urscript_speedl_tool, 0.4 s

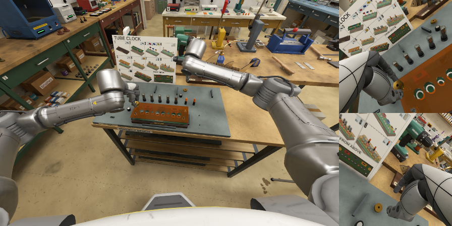R 109 428 646, 0 100 0, 12 0 99, 21, tips 14 25 134, 16 77 135, 7 47 80, -11 43 71. L -178 456 456, -1 100 0, -11 0 -99, 10, tips 16 -32 134, 17 -68 135, 7 -49 68, -11 -47 60. Base. Head -4 50. Camera 554, 0 77 64, 100 0 0

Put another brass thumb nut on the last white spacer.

speedl(in_tool([0.000, 0.000, 0.000, 0.00, 0.00, 0.00]), a=5) # right
rq_move(203) # right
set_thumb([0.000, 0.000, 0.000]) # right
set_index([0.000, 0.000, 0.000]) # right
set_middle([0.000, 0.000, 0.000]) # right
set_ring([0.000, 0.000, 0.000]) # right
speedl(in_tool([0.000, 0.000, 0.018, 0.00, 0.02, 0.00]), a=5) # left
rq_move(255) # left
set_thumb([0.000, 0.000, 0.000]) # left
set_index([0.000, 0.000, 0.000]) # left
set_middle([0.000, 0.000, 0.000]) # left
set_ring([0.000, 0.000, 0.000]) # left
set_base([0.000, 0.000, 0.000])
set_head([0.00, 0.00])
